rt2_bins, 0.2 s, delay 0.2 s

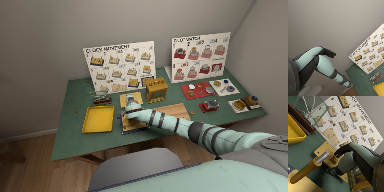R 474 -12 32, 28 0 -96, 96 0 28, 46, tips 13 11 105, 17 69 105, 3 69 105. L 536 195 565, 0 0 -100, -100 0 0, 81, tips 13 10 103, 18 -89 104, 3 -90 105. Base. Head -12 53. Camera 75 -14 652, 57 -12 -81, -21 -98 0

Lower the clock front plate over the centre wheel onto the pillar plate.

0 128 128 128 128 128 128 126 128 129 128 128 127 128 128 126 128 128 128 128 128 128 128 0 128 128 128 128 128 128 128 128 128 128 128 128 128 128
